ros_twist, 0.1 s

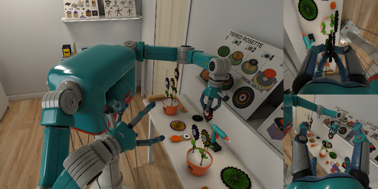R 351 -296 576, 26 96 -7, 89 -26 -37, 126, tips 0 -73 123, 72 0 123, 0 72 123, -72 0 123. L 527 102 411, -3 -3 -100, -12 -99 4, 12, tips 0 12 122, 13 0 122, 0 -13 123, -12 0 123. Base. Camera 518 -724 953, -32 79 -52, 93 38 1

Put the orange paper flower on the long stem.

right_twist: {linear: {x: 0.000, y: 0.000, z: 0.000}, angular: {x: 0.00, y: 0.00, z: 0.00}}
right_gripper: {position: 0.126}
right_thumb: {thumb_x: 0.000, thumb_y: 0.000, thumb_z: 0.000}
right_index: {index_x: 0.000, index_y: 0.000, index_z: 0.000}
right_middle: {middle_x: 0.000, middle_y: 0.000, middle_z: 0.000}
right_ring: {ring_x: 0.000, ring_y: 0.000, ring_z: 0.000}
left_twist: {linear: {x: 0.029, y: -0.033, z: -0.018}, angular: {x: 0.02, y: 0.02, z: -0.05}}
left_gripper: {position: 0.000}
left_thumb: {thumb_x: 0.000, thumb_y: 0.000, thumb_z: 0.000}
left_index: {index_x: 0.000, index_y: 0.000, index_z: 0.000}
left_middle: {middle_x: 0.000, middle_y: 0.000, middle_z: 0.000}
left_ring: {ring_x: 0.000, ring_y: 0.000, ring_z: 0.000}
cmd_vel: {linear: {x: 0.000, y: 0.000}, angular: {z: 0.00}}
